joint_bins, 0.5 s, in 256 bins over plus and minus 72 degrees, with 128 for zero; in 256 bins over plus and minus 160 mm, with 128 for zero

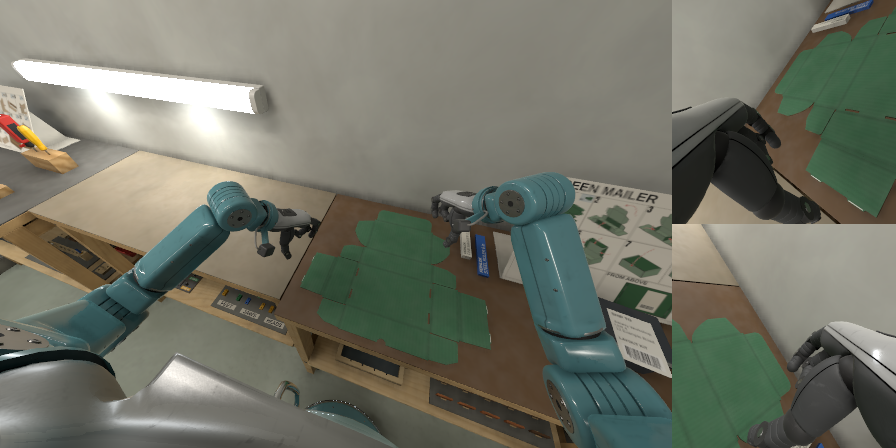R joints 45 12 -26 101 27 -89 9, 553 -94 186, 4 5 -100, 90 44 6, 43, tips 15 4 124, 16 80 110, 6 43 74. L joints 18 41 -15 126 43 -79 11, 437 224 130, 2 -4 -100, -90 44 -3, 43, tips 15 -4 125, 15 -79 111, 6 -44 74. Torso joints 351. Base. Head 19 47. Camera 129 25 587, 65 22 -73, 32 -95 0

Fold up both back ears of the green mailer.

120 141 134 115 161 149 83 92 128 133 121 128 127 126 128 128 129 146 118 112 96 147 143 86 66 128 118 122 129 132 125 128 128 127 128 128 128 128 128 128
